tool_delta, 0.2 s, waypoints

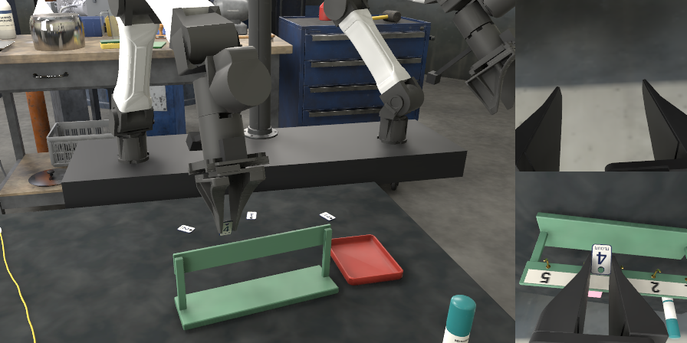R -44 333 585, 14 91 -38, 94 1 35, 17. L 473 257 915, 44 72 -54, 72 7 69, 75. Camera 425, 0 40 92, 100 0 0

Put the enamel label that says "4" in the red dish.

R509537496498499496498
